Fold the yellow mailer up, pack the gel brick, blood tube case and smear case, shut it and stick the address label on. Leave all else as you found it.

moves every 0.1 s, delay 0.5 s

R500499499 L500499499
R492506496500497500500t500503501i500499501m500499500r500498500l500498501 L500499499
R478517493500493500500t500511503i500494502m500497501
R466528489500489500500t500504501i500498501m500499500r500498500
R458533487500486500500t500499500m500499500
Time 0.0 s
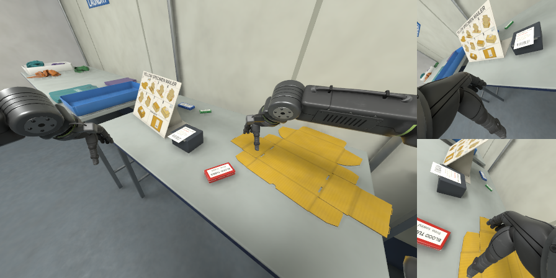C536 R539574350500600500485500599080t513490603i518589604m503590605r489590602l476588586e607531286 L419572333500600500515500401080t513510603i518411604m503410605r489410602l476412586e379533247 E491536

R456535486500485500500
R456535486500485501500m500499500e477505522
R461535487500488501500
R469534490500491501500
R478533492
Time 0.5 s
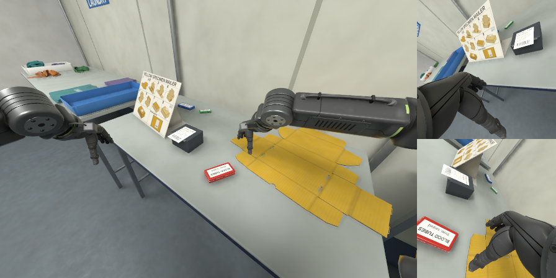C536 R532579349500600500478500598077t513496605i518585606m503588606r490588602l476586587e605531288 L419572333500600500515500401080t513510603i518411604m503410605r489410602l476412586e379533247 E491536

R484532495
R490526496
hold
hold
hold
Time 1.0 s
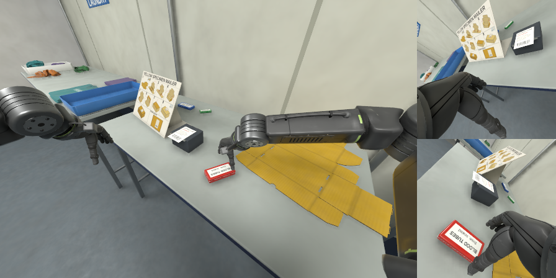C536 R516593344500600500461500592080t512492604i518586605m503587606r490587602l476586587e596533297 L419572333500600500515500401080t513510603i518411604m503410605r489410602l476412586e379533247 E491536

hold
hold
hold
hold
hold
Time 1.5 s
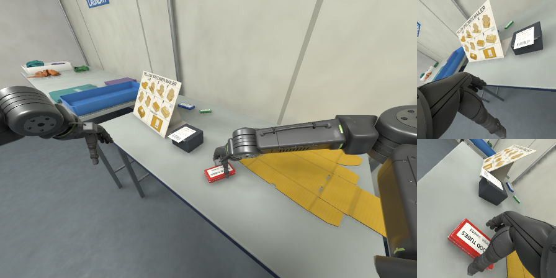C536 R513601343500600500460500592080t512492604i518586605m503587606r490587602l476586587e593537301 L419572333500600500515500401080t513510603i518411604m503410605r489410602l476412586e379533247 E491536

R501499499
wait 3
R500501499
R500504499
R500506499
R501506499
R501506500
R501506500
R500506500
R500507499
R500507499e497500502
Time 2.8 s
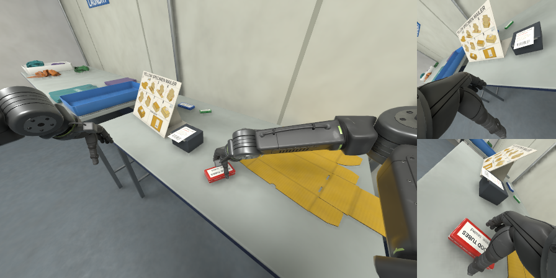C536 R513602343500600500460500592080t512492604i518586605m503587606r490587602l476586587e593538301 L419572333500600500515500401080t513510603i518411604m503410605r489410602l476412586e379533247 E491536

R500506499
R501506499
R501506499
R501507499
R500506499
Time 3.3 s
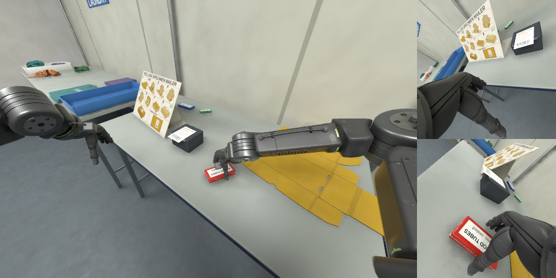C536 R513605343500600500460500592080t512492604i518586605m503587606r490587602l476586587e593539301 L419572333500600500515500401080t513510603i518411604m503410605r489410602l476412586e379533247 E491536

R500506499
R500506499
R501506499
R501506499
hold
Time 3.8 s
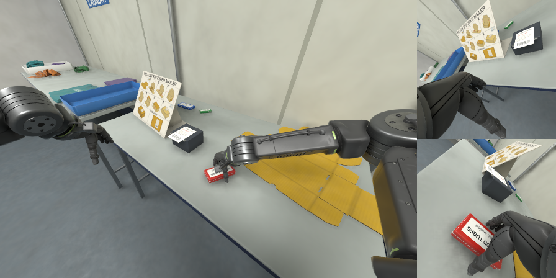C536 R513608343500600500460500592080t512492604i518586605m503587606r490587602l476586587e592540302 L419572333500600500515500401080t513510603i518411604m503410605r489410602l476412586e379533247 E491536

hold
R500499500
hold
hold
hold
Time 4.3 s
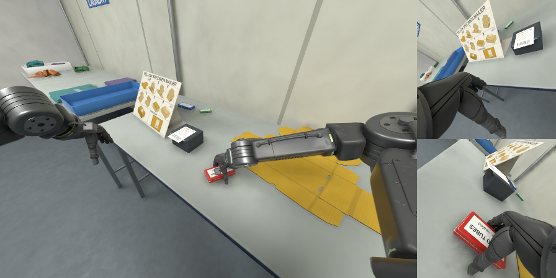C536 R513610343500600500460500592080t512492604i518586605m503587605r490587602l476586587e592541302 L419572333500600500515500401080t513510603i518411604m503410605r489410602l476412586e379533247 E491536

Rm500501500
R501500499
R501499499
R501496499500499500500
R500495500
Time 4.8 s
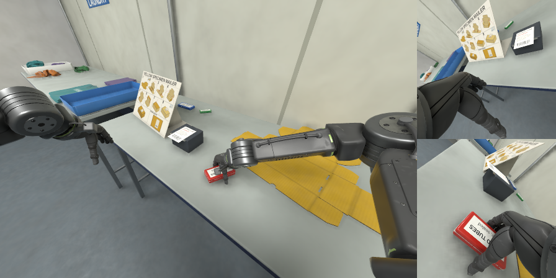C536 R513610343500600500460500592080t512492604i518586605m503586605r490587602l476586587e592541302 L419572333500600500515500401080t513510603i518411604m503410605r489410602l476412586e379533247 E491536

R500495500
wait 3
Rt500506501i500497500m500495500r500495500l500499501
Ri500497500
Rt500506500i500498500m500495500r500495500
Ri500501499m500495500r500495500l500497501
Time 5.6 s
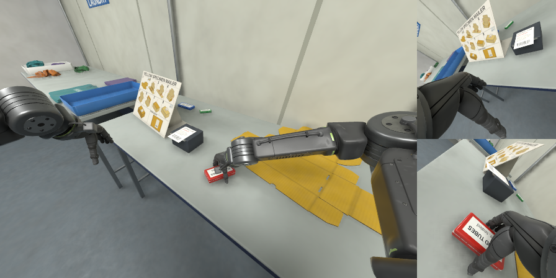C536 R513609343500600500460500592080t512492604i518586605m503587605r490587602l476586587e592541302 L419572333500600500515500401080t513510603i518411604m503410605r489410602l476412586e379533247 E491536

Rt500503500m500495500r500495500l500496502
Rt500504500i500503498m500495500r500495500l500498501
Rt500505500i500508498m500495500r500495500l500499501
Rm500495500r500495500l500498501
Rt500504500m500495500r500495500l500497501
Rt500504500m500495500r500495500l501496502
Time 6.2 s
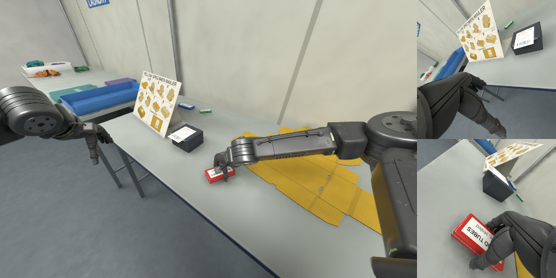C536 R513609343500600500460500592069t513499605i517579607m503581605r490581602l476584588e592541302 L419572333500600500515500401080t513510603i518411604m503410605r489410602l476412586e379533247 E491536

Rt500504500m500495500r500495500
Rt500499500m499500500r500499500l500496501
Rt500506500i500497501m500499500r500504500l500498501
Rt500514499i500493502m500497499
Rt501519498i500491502m500495499r500503500
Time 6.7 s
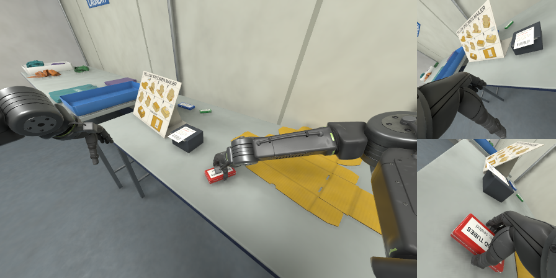C536 R513609343500600500460500592063t513505605i517586605m504573605r490573602l476580590e592541302 L419572333500600500515500401080t513510603i518411604m503410605r489410602l476412586e379533247 E491536

Rt500516499i500493502m500493499r500499500
Ri500494501m501488499r500497500l500498500
Rt499514498m501486498r500496500l500497500
Ri500496500
Rt499516498i500498500r500497500
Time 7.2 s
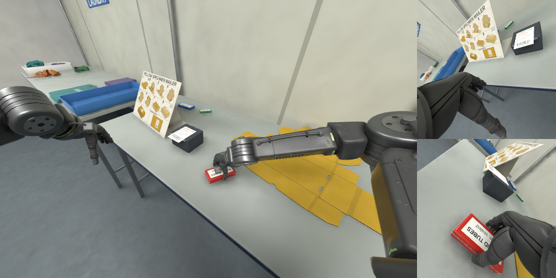C536 R513609343500600500460500592058t513508605i517584606m503573605r490574602l477576591e592541302 L419572333500600500515500401080t513510603i518411604m503410605r489410602l476412586e379533247 E491536

hold
hold
R500494499
R499487499
R490476500500499500500
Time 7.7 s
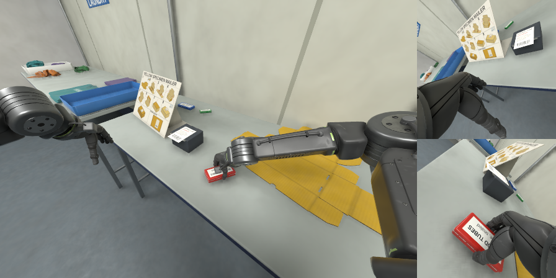C536 R513609343500600500460500592052t514510605i517576607m503573605r489573602l477573591e592541302 L419572333500600500515500401080t513510603i518411604m503410605r489410602l476412586e379533247 E491536

R477469501500498500500
R461472502500496499500e467482513
R447480503500494499500e455486518
R438490504500492500500e446493521
R433496504500491501500e442498520
R434500504501492501500e440503518
R437504504501493501500t498516497e443506514
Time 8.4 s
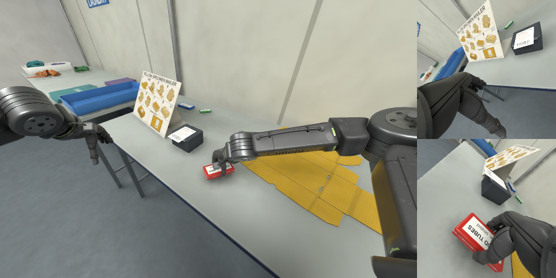C536 R510603344500600500459500591052t514510605i517576607m503573605r489573602l477573591e590538302 L419572333500600500515500401080t513510603i518411604m503410605r489410602l476412586e379533247 E491536

R445510503e448510511
R454514502
R469512501
hold
hold
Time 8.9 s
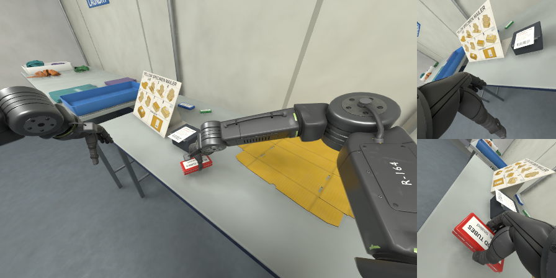C536 R487599345501600499450501587052t514510605i517576607m503573605r489573602l477573591e570534310 L419572333500600500515500401080t513510603i518411604m503410605r489410602l476412586e379533247 E491536

hold
hold
hold
R501507500
R501513500
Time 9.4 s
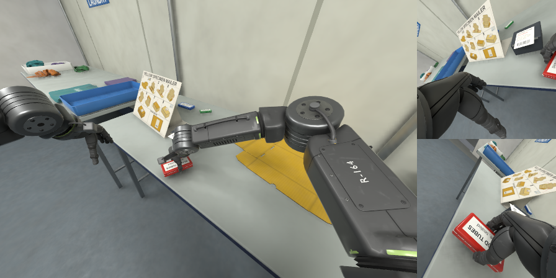C536 R470603347501600500447501585052t513510604i517576607m503573605r489573602l477573591e554538313 L419572333500600500515500401080t513510603i518411604m503410605r489410602l476412586e379533247 E491536

R501516499
R501513499
R501509499
R501507499
Rt497516498r501497500
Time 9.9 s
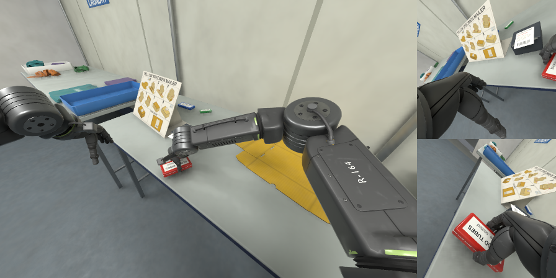C536 R469604347500600500447500585052t513510604i517576607m503573605r489573602l477573591e554538313 L419572333500600500515500401080t513510603i518411604m503410605r489410602l476412586e379533247 E491536

Rt498512499i500499500m501491499r501498500
Rt499504500i500499500m500497500r500499500
Rt501500500i500501500m500501500r500501500
Rt500499500i500502500r499502500l500502500
Rt500499500i500503500m500502500r500502500l500501500
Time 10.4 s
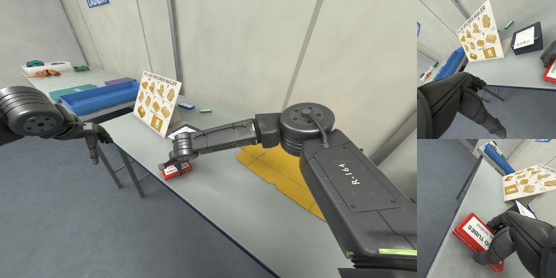C536 R469609347500600500447500585052t513510604i517576607m503573605r489573602l477573591e553541314 L419572333500600500515500401080t513510603i518411604m503410605r489410602l476412586e379533247 E491536

Rt500498500i500503500m500502500r500503500l500503500
Rt500493500i500504499m500506500r500506500l501504499
Rt500489500i500506499m500506500r500506500l500506498
Ri500507498r500505500l500506498
Ri500507498
hold
Ri500502499
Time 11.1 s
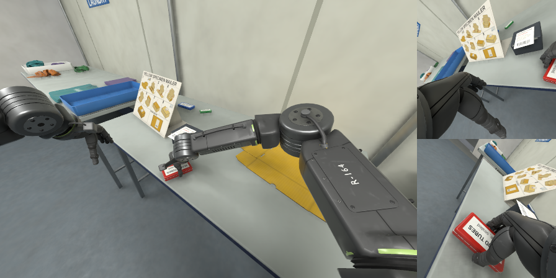C536 R469609347500600500447500585058t513507605i518580607m503576605r489576602l477576591e553542314 L419572333500600500515500401080t513510603i518411604m503410605r489410602l476412586e379533247 E491536

Ri501500500
Ri500499500
Ri500499500
Ri500498500
Ri500499500
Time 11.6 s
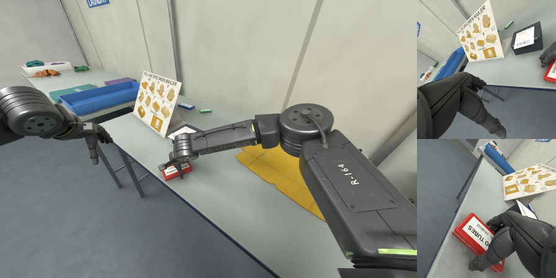C536 R469609347500600500447500585075t513497604i518588605m503581605r489582602l477582589e553542314 L419572333500600500515500401080t513510603i518411604m503410605r489410602l476412586e379533247 E491536

R501495499i500500499
R501488499i500502499
R503480499t500494499i500509498m500508500r500507500l500505497
R506475498t500493499i500510497e505486497
R515471498r500506500e515482495
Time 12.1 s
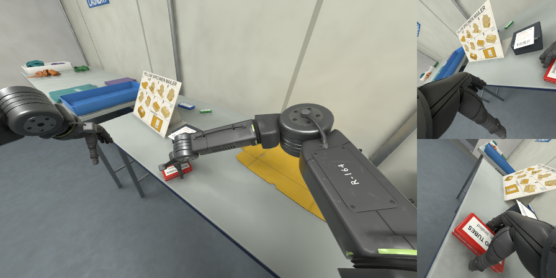C536 R469609347500600500447500585072t513496604i518581607m503581605r489582602l477583589e553542314 L419572333500600500515500401080t513510603i518411604m503410605r489410602l476412586e379533247 E491536

R528469497500502500500l500502499e526480493
R543472498500505500500e538482491
R557480501500510500500e547486489
R567487504500514500500e552491486
R572491505499517500500e554494483
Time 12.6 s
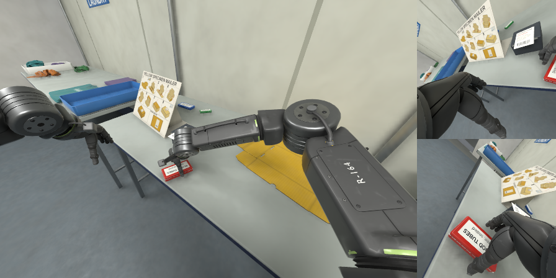C536 R470603347500600500447500585080t513491604i517585606m503588606r489588602l477587586e555539313 L419572333500600500515500401080t513510603i518411604m503410605r489410602l476412586e379533247 E491536

R574493505499517500500
R575493506499517499500
R575493506500517499500
R575493506500518499500e549503473
R562495505500515499500e539502476
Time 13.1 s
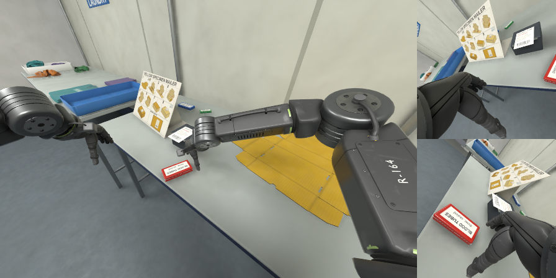C536 R489595347500600501456499590080t513490603i517586605m503589605r489590602l476588586e569533309 L419572333500600500515500401080t513510603i518411604m503410605r489410602l476412586e379533247 E491536

R540496503
hold
R506499500
hold
R501500499
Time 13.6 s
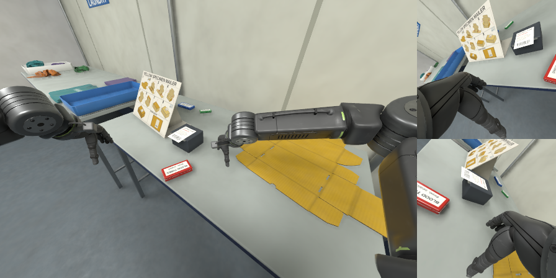C536 R518592350500600500479500598080t513490603i517586605m503589605r489590602l476588586e591533300 L419572333500600500515500401080t513510603i518411604m503410605r489410602l476412586e379533247 E491536

E498500
E483502
E454505
E419510
E388513
E368516
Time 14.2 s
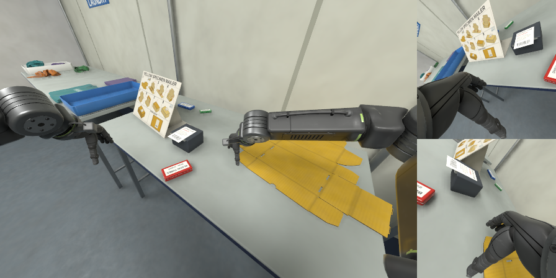C536 R525591350500600500484500599080t513490603i517586605m503589605r489590602l476588586e597533296 L419572333500600500515500401080t513510603i518411604m503410605r489410602l476412586e379533247 E491536

E363516
E375515
E402512
E438507
hold
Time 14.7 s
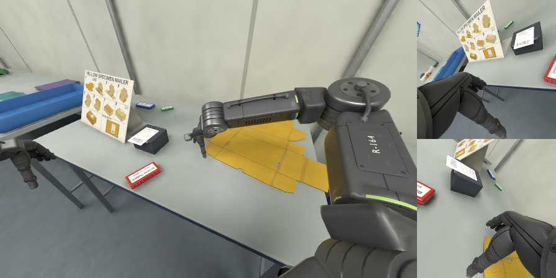C538 R484590352501600500453500588080t513490603i517586605m503589605r489590602l476588586e569532324 L389571301500600500546500411080t513510603i518411604m503410605r489410602l476412586e378532207 E473538

hold
hold
hold
hold
hold
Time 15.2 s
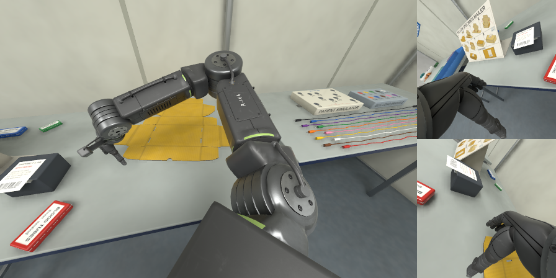C542 R421589326500600500414500551080t513490603i517586605m503589605r489590602l476588586e509531346 L366570233500600500585500448080t513510603i518411604m503410605r489410602l476412586e406531147 E441542

R501499500
R501496500 L501496500
R501491500e499493500 L501492500e499492501
R501485500e499486500 L501485500e499485501
R501478500e498478500 L501478500e499477501
R501472499e499473500 L501472499e500473501
R501466499e499470499 L501466499e500470501
R501465499e500470499 L501465499e500470501
R501467500e500471500 L501467500e500471502
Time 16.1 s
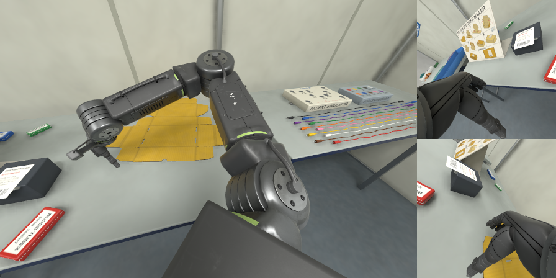C542 R419588324500600500413500549080t513490603i517586605m503589605r489590602l476588586e506530346 L366569230500600500587500450080t513510603i518411604m503410605r489410602l476412586e408530145 E440542

R501472500e499473500 L501472500e499473501
R501473500e499473500 L501473500e499472501
R501472500e499472500 L501472500e499472501
R501471500e499472500 L502470500e499471501
R501470500e499471500 L502469500e499471501
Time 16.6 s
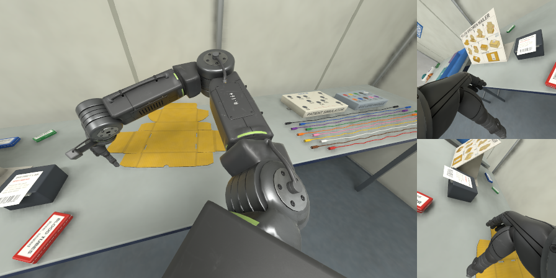C542 R419587324500600500413500549080t513490603i517586605m503589605r489590602l476588586e506530346 L366568230500600500587500450080t513510603i518411604m503410605r489410602l476412586e408530145 E440542

R501470500e499471500 L502470499e499470501
R501470500e499470500 L501470499e500470501
R501470499e499471500 L501470499e500470501
R501471499e499471500 L501471500e499471501
R501470499e499471500 L501470500e499471502
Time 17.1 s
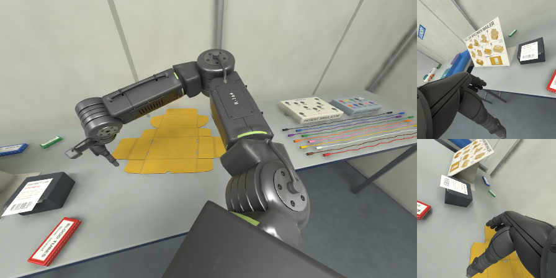C542 R419587324500600500413500549080t513490603i517586605m503589605r489590602l476588586e506530346 L366568230500600500587500450080t513510603i518411604m503410605r489410602l476412586e408530145 E440542

R501470500e499471500 L501471500e499471502
R501470500e499471500 L501470500e499471501
R501470500e499471500 L501470500e499470501
R501471500e499471500 L501471500e499470501
R501474500e498472500 L501474499e499471501
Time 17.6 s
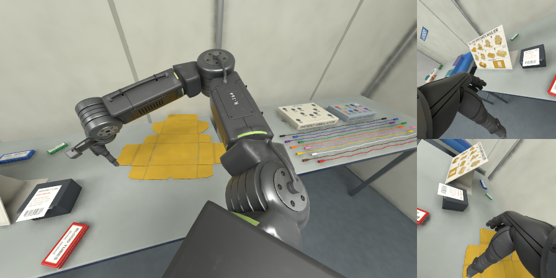C542 R419587324500600500413500549080t513490603i517586605m503589605r489590602l476588586e506530346 L366568230500600500587500450080t513510603i518411604m503410605r489410602l476412586e408530145 E440542

R502480499e498476500 L501479499e499475501
R502487499e498484500 L501486499e499483501
R501493499
hold
hold
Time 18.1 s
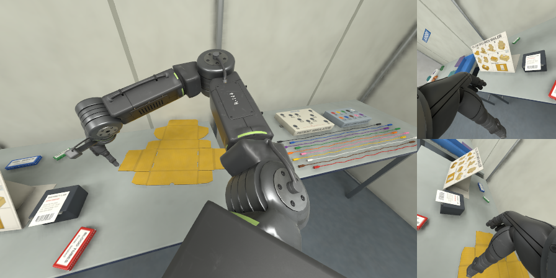C542 R419587324500600500413500549080t513490603i517586605m503589605r489590602l476588586e506530346 L366568230500600500587500450080t513510603i518411604m503410605r489410602l476412586e408530145 E440542

hold
hold
B500500498
B499502491
B498504480
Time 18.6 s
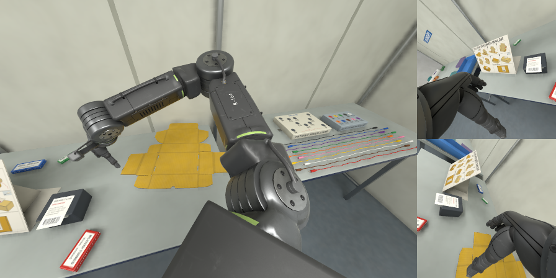C542 R419589324500600500413500549080t513490603i517586605m503589605r489590602l476588586e506531346 L366570230500600500587500450080t513510603i518411604m503410605r489410602l476412586e408531145 E440542

B496507467
B495509456
B494512446
B494513438
B493515430
B493516424
